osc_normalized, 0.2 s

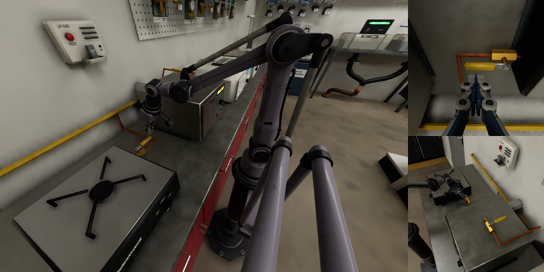R 481 67 143, 42 0 -91, 0 100 0, 0. Camera 36 404 535, 33 -68 -65, -90 -43 0

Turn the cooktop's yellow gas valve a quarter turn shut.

[0.000, -0.002, -0.036, -0.003, -0.017, -0.002, 1.00]
